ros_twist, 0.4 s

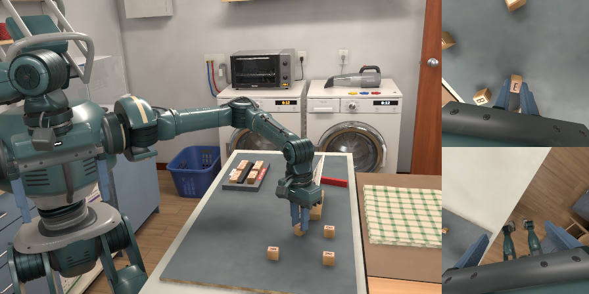R 478 -44 1174, 0 0 -100, 0 -100 0, 110. L 383 517 898, -1 3 -100, -99 -13 1, 19. Base. Camera 1118 -103 1456, -83 45 -33, 50 87 -7

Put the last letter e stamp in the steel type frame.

right_twist: {linear: {x: 0.000, y: 0.000, z: 0.000}, angular: {x: 0.00, y: 0.00, z: 0.00}}
right_gripper: {position: 0.110}
left_twist: {linear: {x: -0.014, y: -0.002, z: 0.080}, angular: {x: 0.00, y: 0.00, z: -0.01}}
left_gripper: {position: 0.013}
cmd_vel: {linear: {x: 0.000, y: 0.000}, angular: {z: 0.000}}
